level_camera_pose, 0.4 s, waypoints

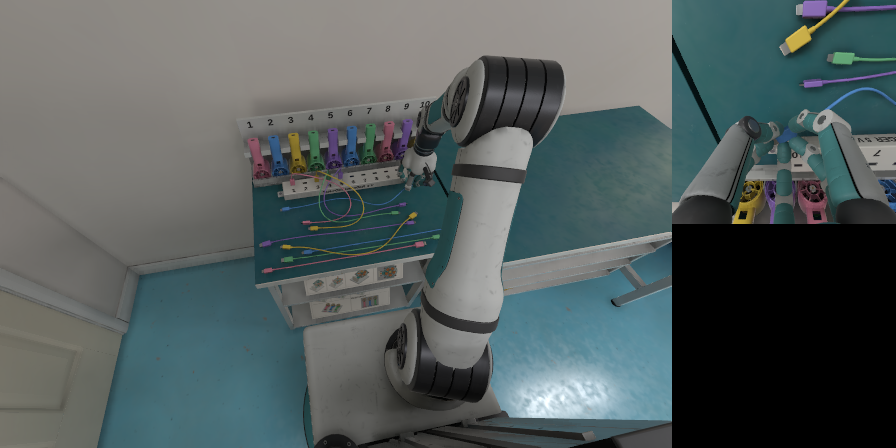R 256 697 646, 2 100 9, -68 -5 73, 13, tips 0 -14 146, 21 -7 145, 7 13 145, -8 12 146, -21 -6 145. Base. Head -10 56. Camera 756, 0 83 56, 100 0 0
R564674412502600509432495573013t500500500i500500500m500500500r500500500l500500500 B500500500 E500500

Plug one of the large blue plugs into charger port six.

R549672408501598520401498516000t500514492i483506491m490484488r511484488l517505491
